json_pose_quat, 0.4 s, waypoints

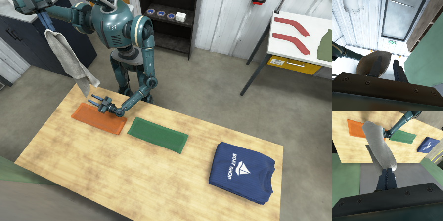R 408 -29 1482, 35 37 -86, -47 86 18, 3. L 471 -16 1010, 2 -91 41, 100 2 0, 32. Base. Camera 835 686 1936, -43 -19 -88, -35 93 -3
{"right": {"position": [0.408, -0.029, 1.482], "rotation": [0.218, -0.217, 0.940, 0.146], "gripper": 0.003}, "left": {"position": [0.471, -0.016, 1.010], "rotation": [0.600, 0.381, 0.386, -0.588], "gripper": 0.032}, "base": [0.000, 0.000, 0.000]}

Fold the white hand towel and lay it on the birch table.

{"right": {"position": [0.408, -0.029, 1.483], "rotation": [0.218, -0.218, 0.940, 0.147], "gripper": 0.002}, "left": {"position": [0.471, -0.053, 1.029], "rotation": [0.600, 0.380, 0.385, -0.589], "gripper": 0.027}}
